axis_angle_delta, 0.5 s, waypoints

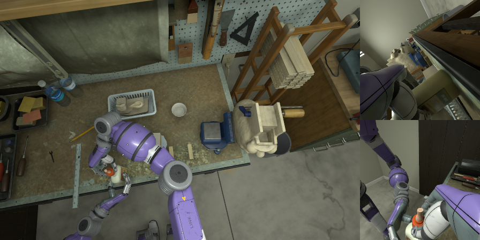R 396 75 195, -49 -19 -85, -26 96 -7, 13, tips 15 28 124, 15 66 125, 7 45 63, -10 42 56. L 386 67 80, 99 -14 -4, 14 99 0, 34, tips 15 -19 125, 20 -68 126, 5 -67 125, -13 -66 121. Camera 273 -194 983, 34 -5 -94, -17 -98 -1

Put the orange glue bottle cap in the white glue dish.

right position: 7.2 -8.2 0.9; rotation: 0.04 -0.05 -1.00 23.0; gripper: 0.0; thumb: 0.2 1.6 -0.5; index: 0.3 -1.7 -0.5; middle: 0.0 0.0 0.0; ring: 0.0 -0.1 0.1
left position: 0.0 -0.1 0.0; rotation: 0.29 0.89 0.34 0.1; gripper: 6.0; thumb: 0.0 1.2 0.0; index: 0.0 -1.8 0.0; middle: -0.1 -1.9 0.0; ring: 0.0 -2.0 0.0
